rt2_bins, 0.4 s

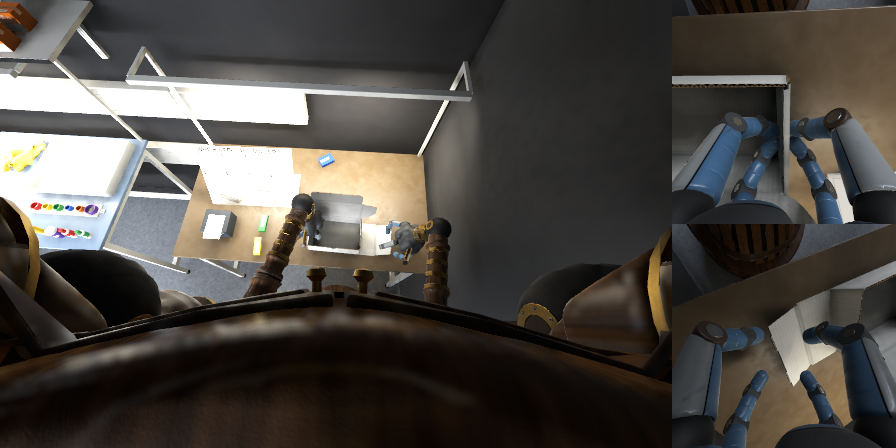R 413 -242 66, 11 35 -93, 91 34 23, 82, tips 0 -52 178, 49 0 178, 0 50 178, -49 0 178. L 467 127 41, 1 -1 -100, -65 76 -1, 16, tips 0 20 171, 17 -4 171, 5 -16 170, -16 5 169. Base. Head 2 69. Camera 88 0 1111, 36 1 -93, 3 -100 0

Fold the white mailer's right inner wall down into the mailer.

0 138 129 115 148 115 175 158 128 131 129 127 128 128 128 127 128 129 128 128 128 128 128 128 128 128 253 128 128 128 128 128 128 128 128 128 128 128 128 128 128 128 128 128
